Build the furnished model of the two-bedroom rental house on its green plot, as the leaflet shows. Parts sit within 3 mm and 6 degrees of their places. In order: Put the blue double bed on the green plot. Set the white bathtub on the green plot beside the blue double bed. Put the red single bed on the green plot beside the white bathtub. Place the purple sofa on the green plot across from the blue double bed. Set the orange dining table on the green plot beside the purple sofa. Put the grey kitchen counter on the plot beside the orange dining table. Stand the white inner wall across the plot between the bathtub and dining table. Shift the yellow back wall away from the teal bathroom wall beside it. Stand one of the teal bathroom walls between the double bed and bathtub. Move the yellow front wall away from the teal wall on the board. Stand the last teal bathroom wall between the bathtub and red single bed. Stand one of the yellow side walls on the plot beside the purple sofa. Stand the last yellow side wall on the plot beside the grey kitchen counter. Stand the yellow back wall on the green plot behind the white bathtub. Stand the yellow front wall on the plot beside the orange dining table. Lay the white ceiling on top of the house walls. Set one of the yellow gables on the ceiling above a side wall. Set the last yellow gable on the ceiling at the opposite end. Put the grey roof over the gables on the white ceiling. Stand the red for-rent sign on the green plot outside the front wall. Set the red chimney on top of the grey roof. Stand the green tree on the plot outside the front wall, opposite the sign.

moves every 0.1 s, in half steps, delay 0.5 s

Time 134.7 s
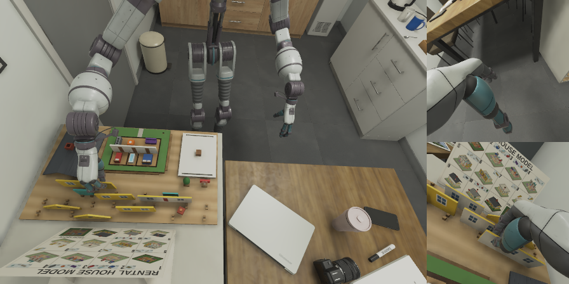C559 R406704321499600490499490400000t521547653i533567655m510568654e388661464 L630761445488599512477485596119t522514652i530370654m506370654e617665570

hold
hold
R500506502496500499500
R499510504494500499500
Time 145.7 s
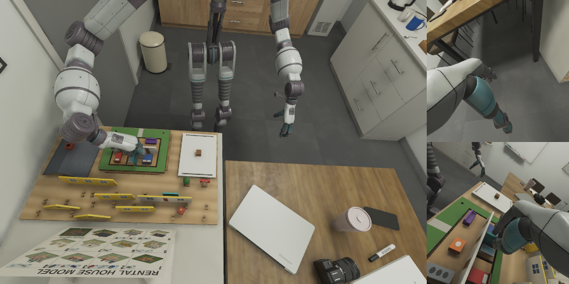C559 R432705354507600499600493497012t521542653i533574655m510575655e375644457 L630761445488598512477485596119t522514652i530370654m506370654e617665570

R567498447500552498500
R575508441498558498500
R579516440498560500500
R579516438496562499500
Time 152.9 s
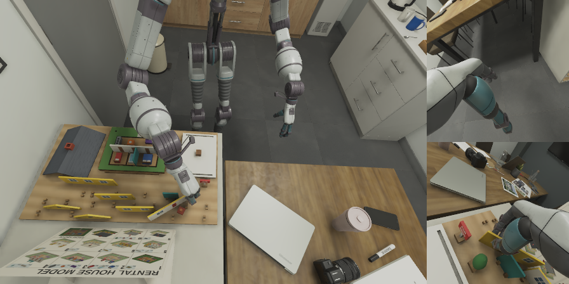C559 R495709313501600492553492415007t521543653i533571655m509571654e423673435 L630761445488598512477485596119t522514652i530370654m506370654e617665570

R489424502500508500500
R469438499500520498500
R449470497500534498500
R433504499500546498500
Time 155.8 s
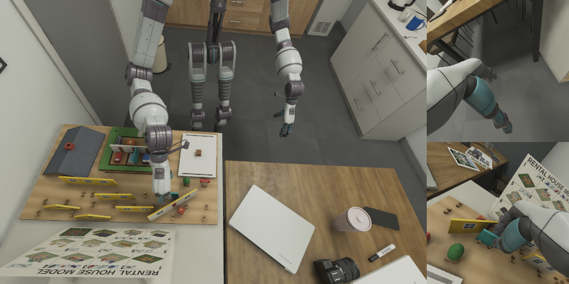C559 R471709313500600491499491400003t522544654i534567655m509568655e426679447 L630761445488599512477485596119t522514652i530370654m506370654e617665570

R471424518498478500500i497486495
R449440534496462499500
R432460546495448497500
R421474552493440496500
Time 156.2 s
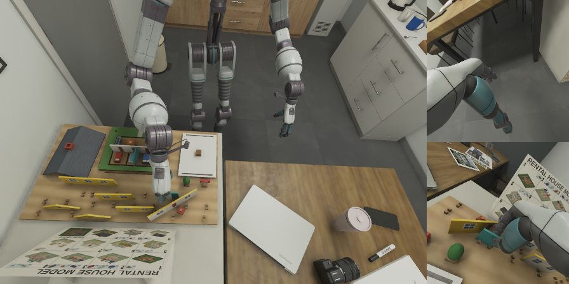C559 R471706313500600491499491400000t522547652i534567654m509567654e425678446 L630761445488598512477485596119t522514652i530370654m506370654e617665570

R419474552493438494500
R421476552495438493500
R421474552495438493500e396406536
R419474552496438491500e424422530
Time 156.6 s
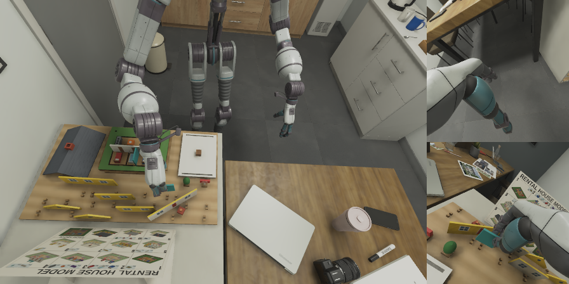C559 R464693318501599488520488403000t522547653i534567655m510567654e406670450 L630761445488598512477485596119t522514652i530370654m506370654e617665570

R419476550496438491500e449444519
R418472547496438491500e468460505
R420476548498436491500
R420472546498436489500
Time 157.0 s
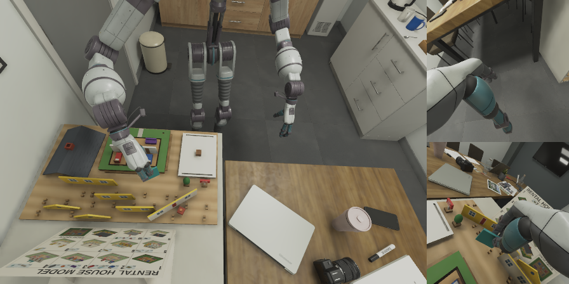C559 R448687329510598485560482422000t522547653i534567655m510567654e380650460 L629761445488599512477485596119t522514652i530370654m506370654e617665570

R424480545500440490500
R436508537502450492500
R453540526501462496500
R474582515502478498500
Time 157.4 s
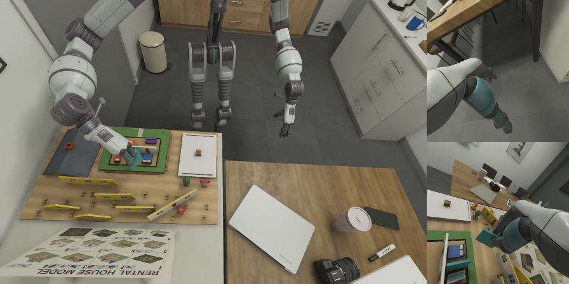C559 R432682340521597488587476456000t522547653i534567655m510567654e372641462 L629761445488598512477485596119t522514652i530370654m506370654e617665570

R488608506
R498600502
R500566500
R500532500
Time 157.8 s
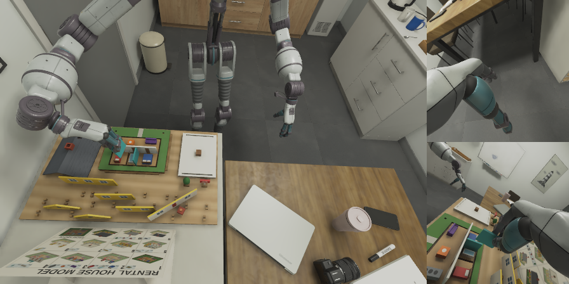C559 R418680349530595495595470493000t522547653i534567655m510567654e371639458 L630761445488599512477485596119t522514652i530370654m506370654e617665570

hold
hold
hold
R505504505498498498500
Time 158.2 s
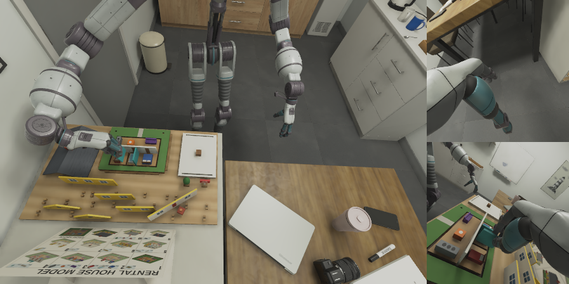C559 R416699350531595499595469499000t522547653i534567655m510567654e376645456 L629761445488598513477485596119t522514652i530370654m506370654e617665570

R510506508
R510508508
R505504503
R502506500
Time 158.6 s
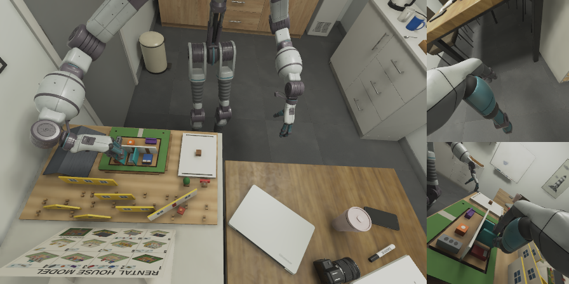C559 R416702350531595498595469499000t522547653i534567655m510567654e377646455 L630761445488599512477485596119t522514652i530370654m506370654e617665570

R500508500
R498506500
R494502501
R496502501500500502500
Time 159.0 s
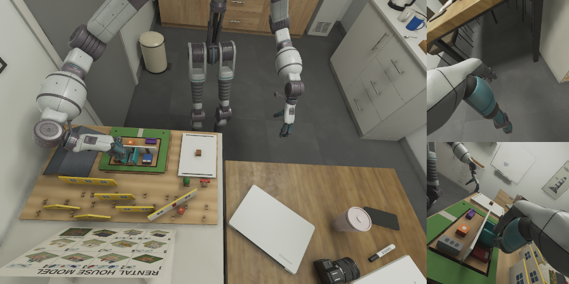C559 R417704352532595498595468500000t522547653i534567655m510567654e378647457 L630761445488598512477485596119t522514652i530370654m506370654e617665570

R502500500499500506500
R510500500500500516500e485482501
R518502500501500525500
R523506499500500529500
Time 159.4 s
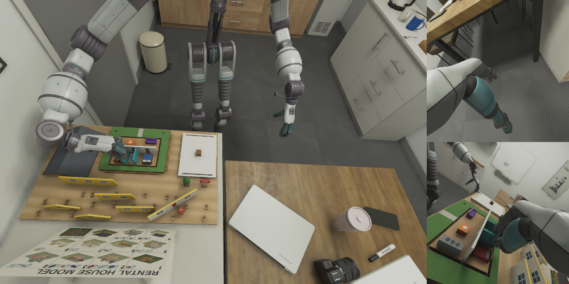C559 R417705352532595498595468500000t522547653i534567655m510567654e378647457 L630761445488598512477485596119t522514652i530370654m506370654e617665570

R520512500500500529500
R513508499
R504502499499500506500
hold
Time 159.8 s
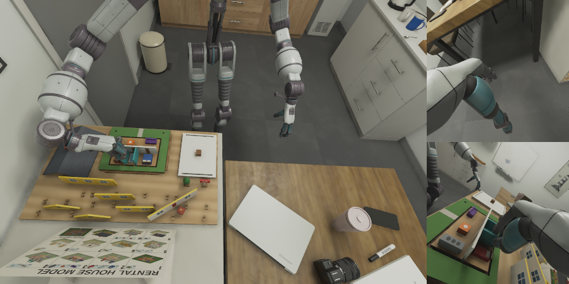C559 R418705352526596498596474500000t522547653i534567655m510567654e376646457 L630761445488599512477485596119t522514652i530370654m506370654e617665570

hold
R498500498t503519493i498490496m498490495
Rt501507498i499497499m499497499
R500500498t500499500i500501500m501500500
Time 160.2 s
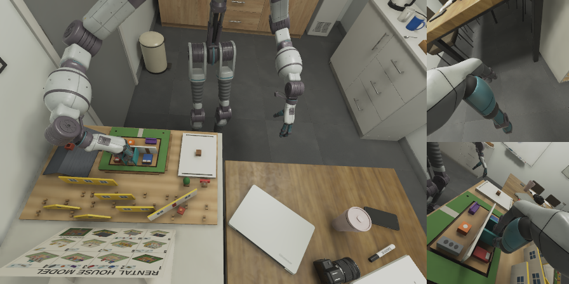C559 R421707351509600498600491500000t522547653i534567655m510567654e374642456 L630761445488598512477485596119t522514652i530370654m506370654e617665570

Rm501501500
Ri500501500
Rt500500499m500501500
R500498500t500498500i500503500m500503500
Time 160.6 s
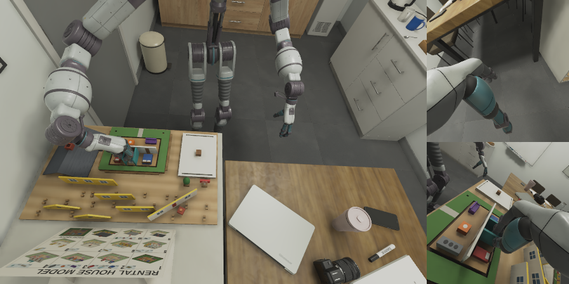C559 R421707351508600498600492500000t522546653i534567655m510567654e374642456 L630761445488598512477485596119t522514652i530370654m506370654e617665570

R500492500t500494500i500508500m500508499
R500478500i500506500m499507500
R500462502t499499500i500502500m499502500
R500440498502506500500t499498500i500501499m499501500
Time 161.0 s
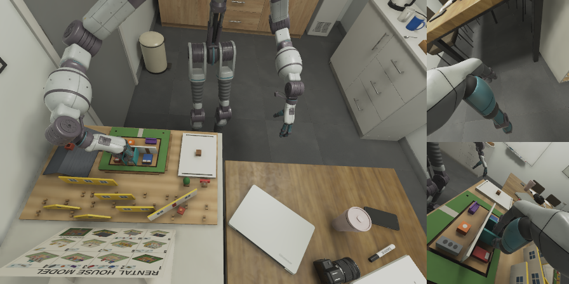C559 R421707351508600498600492500004t522544653i534569655m511569655e374642456 L630761445488598512477485596119t522514652i530370654m506370654e617665570

R502426490502514498500t500500501i500501500m499501500
R504442474500528498500
R506476462500542500500
R508500453500552500500
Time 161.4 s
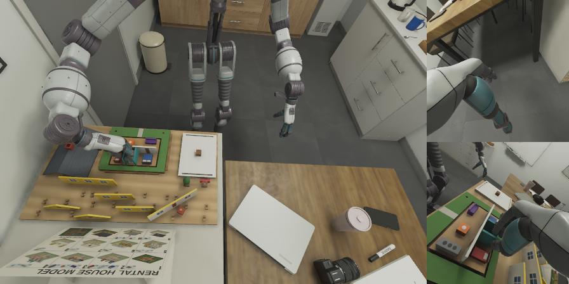C559 R421703351508600498600492500016t522539653i534576655m510576654e374642456 L630761445488599512477485596119t522514652i530370654m506370654e617665570

R510506447498558500500
R510510445498560500500
R510512445498560500500
R510512445498560500500
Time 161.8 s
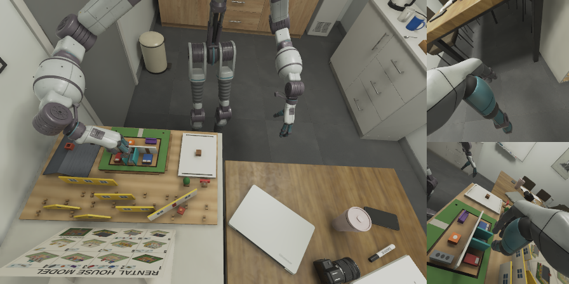C559 R422691348508600497599492485017t522539654i534577655m509577654e370637457 L630761445488599512477485596119t522514652i530370654m506370654e617665570

R512512445498560500500
R510510445498560500500
R511510443496560501500
R511512443496560501500
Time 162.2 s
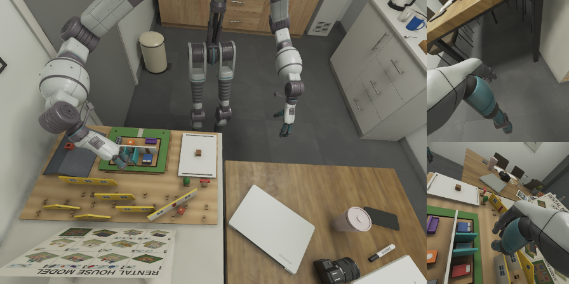C559 R423692335506600495581492442017t522539654i534577655m509577654e373641459 L630761445488599512477485596119t522514652i530370654m506370654e617665570

R510512445498560502500
R511518449498556502500
R510526453498550502500
R507532469498534502500
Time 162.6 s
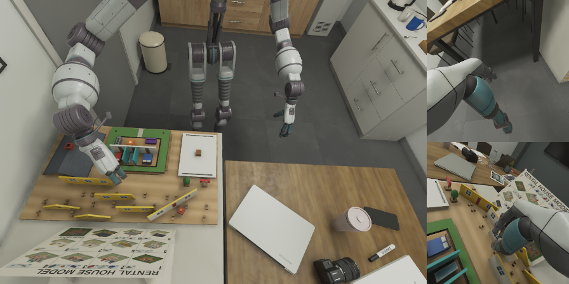C559 R425694325505600493553492416017t522539654i534577655m509577654e376645458 L630761445488599512477485596119t522514652i530370654m506370654e617665570

R504530482500518502500
R501520494
hold
hold
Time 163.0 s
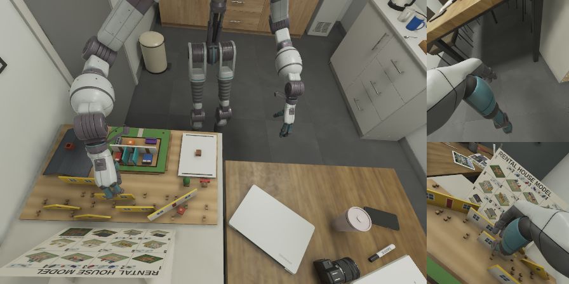C559 R427697314502600491515491401017t522539654i534577655m509577654e387656453 L630761445488599512477485596119t522514652i530370654m506370654e617665570

hold
R500510500
R500520500
R500526500
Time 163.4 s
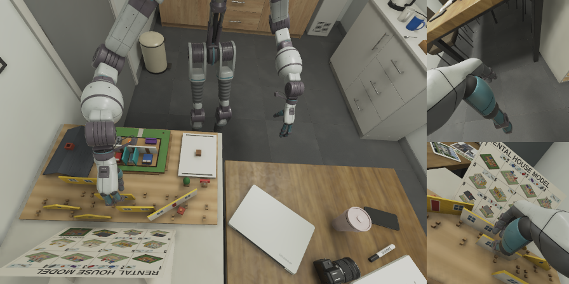C559 R428702310501600492502491400017t522539654i534577655m509577654e396663450 L630761445488599512477485596119t522514652i530370654m506370654e617665570

R500522500t500503500i500497500m500498500
R500516500t500507500i500494500m500495500
R500512500i500494500
R500506500t500506500i500494500m500495500
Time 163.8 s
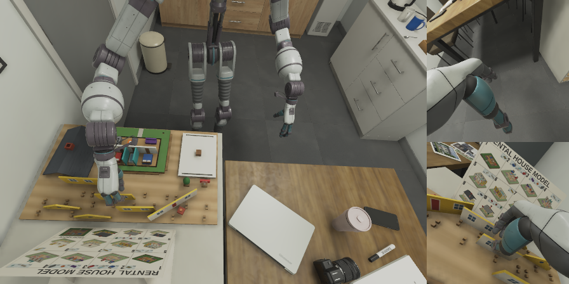C559 R428704311500600491503491400017t522539654i534577655m509577654e396663451 L630761445488598512477485596119t522514652i530370654m506370654e617665570

R500504500t500506500i500493500m500495500
Rt500501499i500498499m500495500
Rt500507498i499495498m500498499
Rt501518494i498491497m499495497
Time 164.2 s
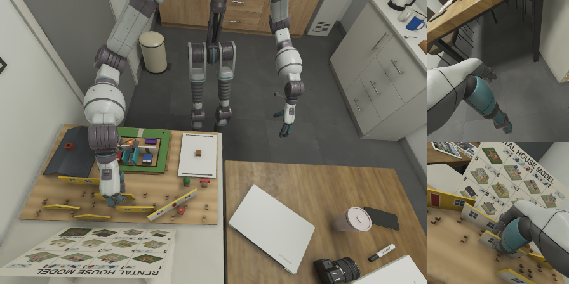C559 R427708310500600491503491400009t522544654i534572655m509573654e397664451 L630761445488598512477485596119t522514652i530370654m506370654e617665570

Rt503528489i497487495m499490494
R500496500t503530488i496484494m499488494
R500480500m499487494
R502456502
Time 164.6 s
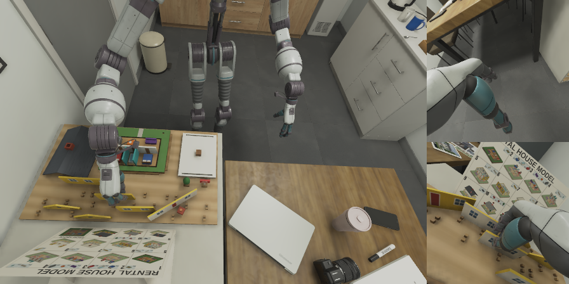C559 R427708310500600491503491400003t522545654i534569655m509569655e397664451 L630761445488599512477485596119t522514652i530370654m506370654e617665570

R505432513500492502500m499487493
R514418528503480503500
R526426551508464502500e447454509
R536442569510452502500
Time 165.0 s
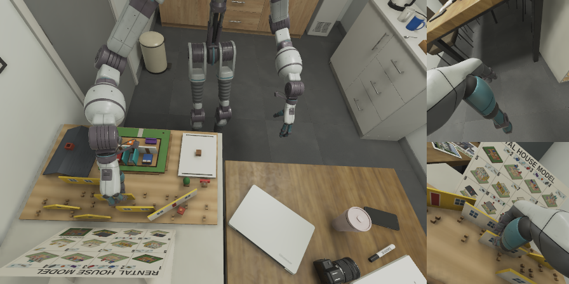C559 R427708311500600491503491400000t521548653i534568655m509569654e397664451 L630761445488598512477485596119t522514652i530370654m506370654e617665570

R543460581509444504500
R545470584509440504500
R546480586511440505500
R546484586511440507500
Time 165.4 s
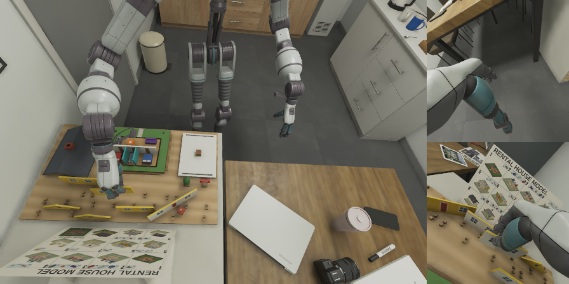C559 R430693315500600492512492401000t521548653i533568655m510569654e392660451 L630761445488599512477485596119t522514652i530370654m506370654e617665570

R546486586509440506500
R546486586509440506500
R546486586507440508500
R546488586506440510500e483472492
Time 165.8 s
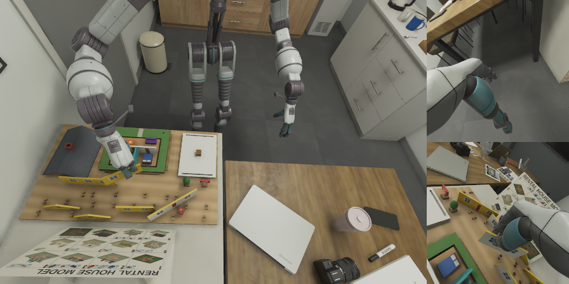C559 R440685334497600498555500417000t521548654i533568655m510569654e377645456 L629761445488599512477485596119t522514652i530370654m506370654e617665570

R546488588506440510500e488478489
R547492584504442509500
R539508572502450509500
R530534558503460507500
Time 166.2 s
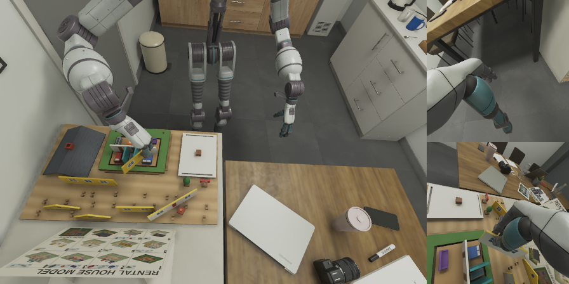C559 R450681352490600499585508448000t521548653i533568655m510569654e370636456 L630761445488599512477485596119t522514652i530370654m506370654e617665570

R518572537502474502500
R509596516502488500500
R503588505
R500560500t505529488
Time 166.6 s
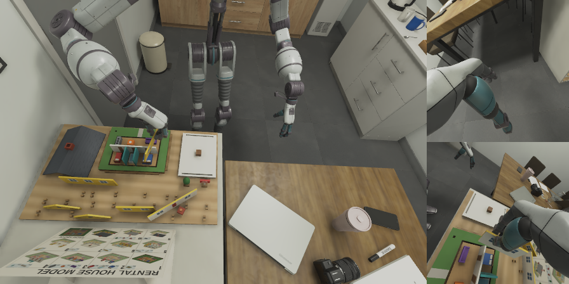C559 R459681369484598495598516486000t521548653i533568655m510569654e368632455 L630761445488599512477485596119t522514652i530370654m506370654e617665570

R500530500
hold
hold
R492502500500500498500
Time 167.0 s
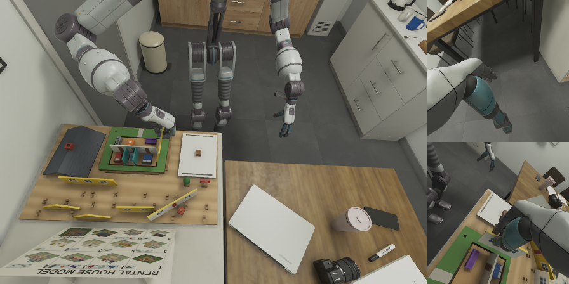C559 R461697374483598494598517498000t521548653i533568655m510569654e371638457 L629761445488598513477485596119t522514652i530370654m506370654e617665570

R484504500501500496500
R484504500501500496500
R490504500
R498508502
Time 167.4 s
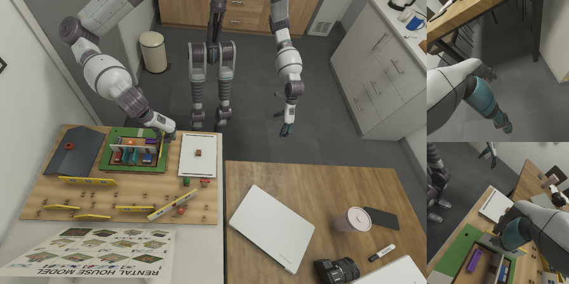C559 R462701374483598494598517498000t522548654i533568655m510569654e372639457 L630761445488599512477485596119t522514652i530370654m506370654e617665570

R502508500
R504506499500502500500
R504502499500504500500
R502500500500504498500
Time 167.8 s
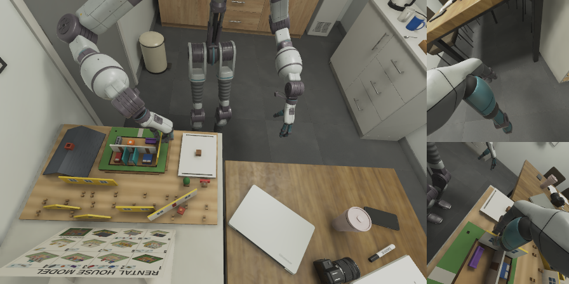C559 R459702374485599494599515498000t522548654i533568655m510569654e370638459 L629761445488599512477485596119t522514652i530370654m506370654e617665570

R498500500499502494500e501504513
R488502499500500484500
R482504500501498476500
R475510501505498470500
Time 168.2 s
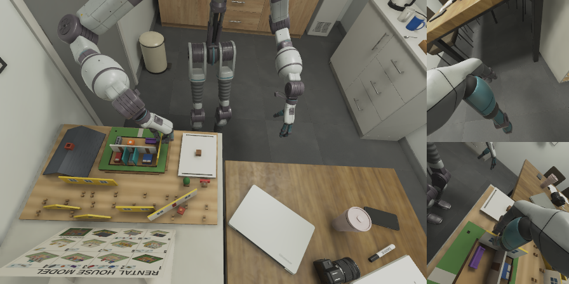C559 R459704374485599495599515497000t522548654i533568655m510569654e371639459 L630761445488598512477485596119t522514652i530370654m506370654e617665570

R476512497506498473500
R485512493508500483500
R496508491508500493500
hold
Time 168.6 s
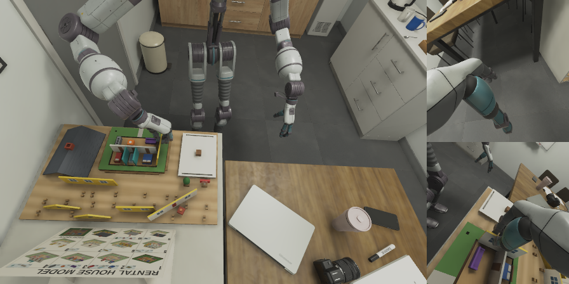C559 R458704374493600495600507496000t521548654i533568655m510569654e370639462 L630761445488599512477485596119t522514652i530370654m506370654e617665570

R500500498502500500500
hold
hold
Rt502515495i499492497m499493497
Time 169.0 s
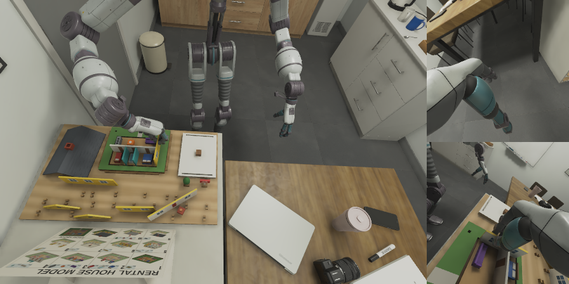C559 R455706373509600500600491497000t522548654i533568655m510569654e370640466 L629761445488599512477485596119t522514652i530370654m506370654e617665570

R500500498t500499500i500499500m500499500
Ri500501500m500501500
R500500498
Rt500500499i499501500m500501500
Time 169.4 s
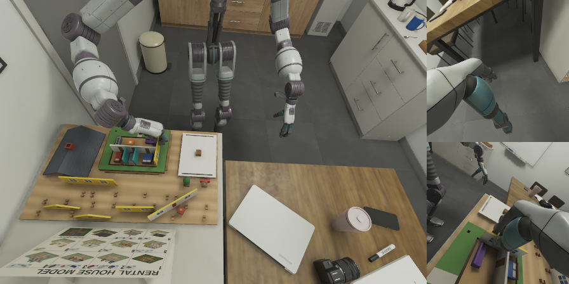C559 R455706373509600501600491497000t522548654i533568655m510569654e371640465 L630761445488598512477485596119t522514652i530370654m506370654e617665570

Ri499501500m500501500
R500496500t500496500i499506500m500505500
R500492500t500493500i500507499m500507500
R500480502t500495500i501505499m499505500
R500464502t500500499i501499500m499500500
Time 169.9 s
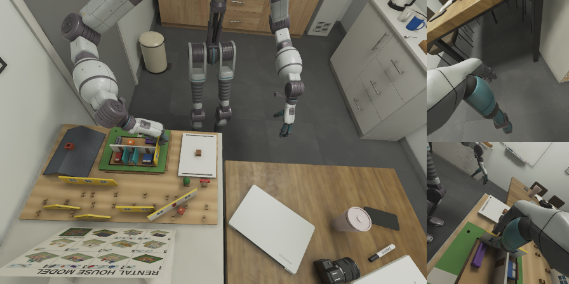C559 R455706372509600501600491497004t522546654i534570656m510570655e371640465 L630761445488598512477485596119t522514652i530370654m506370654e617665570

R499436496500504500500t500499500i501501500m500501500
R498420483502510500500m500500499
R497436456504526499500m500501500
R497470430506540499500
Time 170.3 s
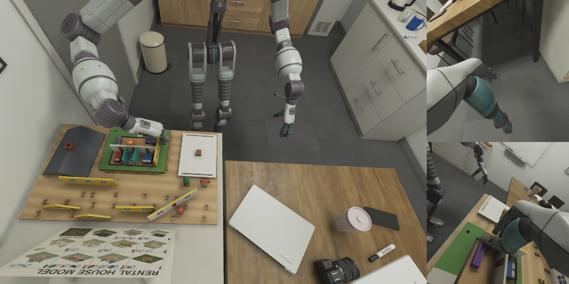C559 R455705372509600501600491497015t521541653i533576655m510576655e370639465 L630761445488599512477485596119t522514652i530370654m506370654e617665570

R495498411506552499500
R494508400505558497500
R494514400505560497500m500499500
R494514400503560497500
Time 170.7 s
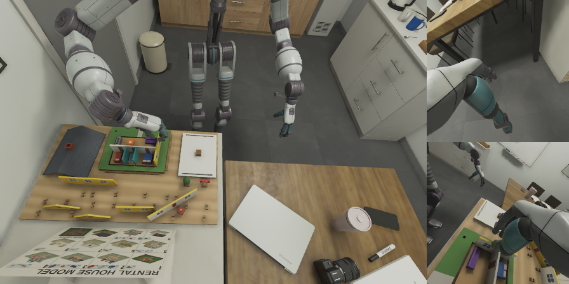C559 R455693371509600501599492493016t521540653i534576655m509577654e367634464 L630761445488599512477485596119t522514652i530370654m506370654e617665570

R494514398503560497500
R494516398501560496500
R494516398501560496500e552552471
R494514400501560496500e560556468
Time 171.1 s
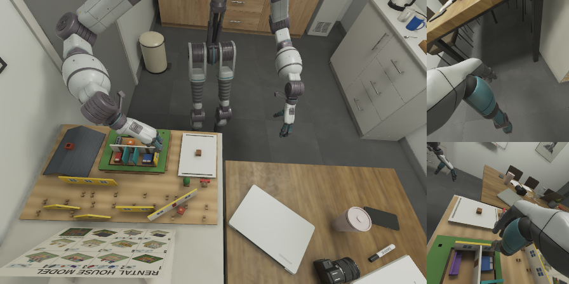C559 R454690354511599503591491459017t521539653i534577655m509577655e370638458 L630761445488598513477485596119t522514652i530370654m506370654e617665570

R496514399501562496500
R496514399499560496500
R496524409499556496500
R495530421497550497500
